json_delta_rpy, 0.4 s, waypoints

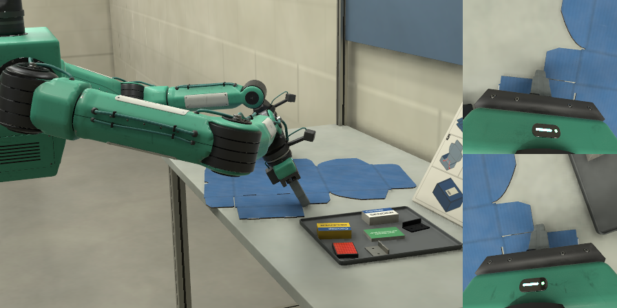R 694 -129 15, 45 -12 -88, -27 -96 -1, 0. L 812 275 16, 44 -13 -89, -28 -96 0, 0. Base. Camera 34 -1687 602, 28 92 -27, 95 -30 -3

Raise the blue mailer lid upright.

{"right": {"position": {"x": -39.6, "y": -16.0, "z": -3.6}, "rotation": {"roll": 0.1, "pitch": 0.6, "yaw": 4.6}}, "left": {"position": {"x": -70.5, "y": -6.6, "z": -4.0}, "rotation": {"roll": -0.5, "pitch": 0.4, "yaw": 4.6}}, "base": {"forward": 0.1, "left": -0.1, "turn_left": 0.0}}
